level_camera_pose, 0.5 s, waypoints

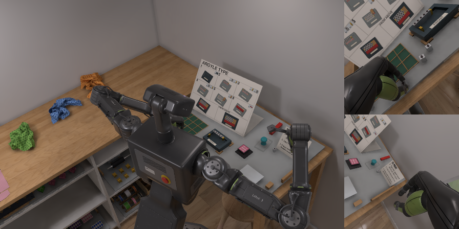R 379 1120 963, 0 100 0, 38 0 93, 6, tips 15 32 125, 15 62 126, 6 44 74, -10 40 66, -21 39 59. L -115 1401 1382, 1 100 -1, -88 0 -48, 0, tips 15 -37 124, 16 -60 125, 6 -43 71, -10 -40 63, -21 -39 57. Base. Camera 1438, -7 67 73, 99 11 0
R595780491500600500538500593006t500500500i500500500m500500500r500500500l500500500 L471850595501600499412500452000t500500500i500500500m500500500r500500500l500500500 B500500500

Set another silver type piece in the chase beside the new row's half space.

L472848595501600499412500452000t501493498i501507498m500500495r500499495l500499497
